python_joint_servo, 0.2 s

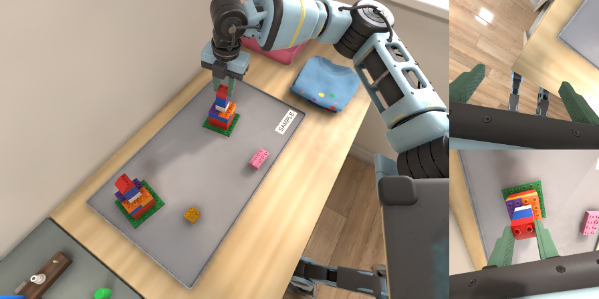R joints 141 68 -102 92 -83 95 -56, 514 -453 932, 1 -1 -100, -98 17 -1, 30. L joints 144 36 -84 114 -66 100 -99, 413 134 1025, 0 0 -100, 0 -100 0, 110. Torso joints 329. Base. Camera 415 28 1431, 9 -50 -86, -97 -24 4
right.servo_j([2.465, 1.186, -1.774, 1.608, -1.452, 1.665, -0.983])
right.gripper.move(0.030)
left.servo_j([2.510, 0.637, -1.461, 1.998, -1.152, 1.739, -1.728])
left.gripper.move(0.110)
torso.move(0.329)
base.move(0.000, 0.000, 0.000)

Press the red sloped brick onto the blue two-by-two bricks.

right.servo_j([2.435, 1.188, -1.789, 1.610, -1.462, 1.629, -0.985])
right.gripper.move(0.020)
left.servo_j([2.510, 0.630, -1.463, 1.987, -1.154, 1.741, -1.732])
